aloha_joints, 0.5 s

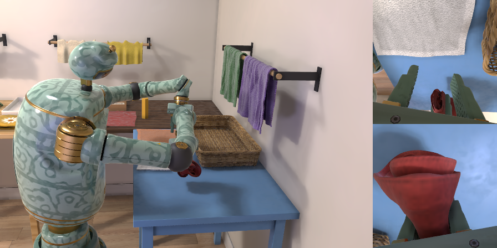R joints 90 3 -81 88 118 -120 20, 466 57 79, 1 1 -100, -97 -26 -1, 27. L joints 88 59 -64 107 144 -117 -20, 471 252 161, -10 -33 -94, 95 -31 0, 47. Torso joints 236. Base. Camera 261 -1232 715, 15 93 -33, 99 -15 4
[1.542, 1.037, -1.114, 1.865, 2.517, -2.048, -0.351, 0.43, 1.578, 0.047, -1.409, 1.542, 2.062, -2.098, 0.345, 0.25, 0.236, 0.000, 0.000, 0.000]

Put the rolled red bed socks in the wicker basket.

[1.541, 1.036, -1.114, 1.865, 2.516, -2.047, -0.352, 0.43, 1.650, 0.160, -1.415, 1.627, 2.123, -2.069, 0.624, 0.24, 0.237, 0.000, 0.000, 0.000]
